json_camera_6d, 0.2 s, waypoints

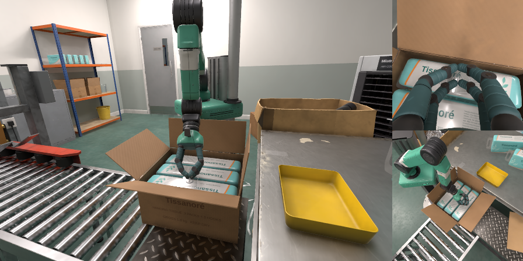R -23 145 626, -3 94 -35, -100 0 8, 0, tips 18 -6 146, 18 7 146, -18 8 147, -18 -8 147. Camera 1124, -3 -95 -32
{"arm": {"position": [-0.023, 0.145, 0.626], "rotation": [-0.080, -0.351, -0.933, -0.996, 0.002, 0.085], "gripper": 0.000, "thumb": [0.018, -0.006, 0.146], "index": [0.018, 0.007, 0.146], "middle": [-0.018, 0.008, 0.147], "ring": [-0.018, -0.008, 0.147]}}

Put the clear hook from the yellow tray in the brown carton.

{"arm": {"position": [-0.023, 0.147, 0.627], "rotation": [-0.080, -0.351, -0.933, -0.996, 0.001, 0.084], "gripper": 0.000, "thumb": [0.018, -0.004, 0.145], "index": [0.018, 0.003, 0.144], "middle": [-0.018, 0.003, 0.144], "ring": [-0.018, -0.003, 0.144]}}
